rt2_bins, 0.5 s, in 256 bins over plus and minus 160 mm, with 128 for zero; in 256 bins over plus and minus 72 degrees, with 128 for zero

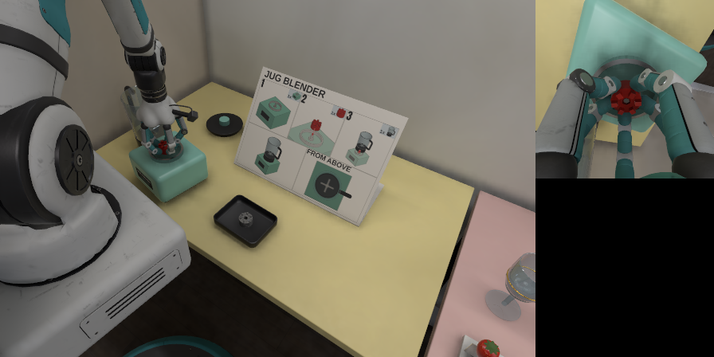R 405 341 123, 0 0 -100, -86 52 0, 29, tips 0 -21 146, 22 -6 146, 14 19 146, -13 18 146, -20 -6 145. Base. Camera 39 -332 718, 55 46 -70, 67 -74 3

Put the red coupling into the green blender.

0 128 127 128 128 128 128 189 127 106 136 158 120 144 147 152 143 108 152 143 102 120 140 128 128 128
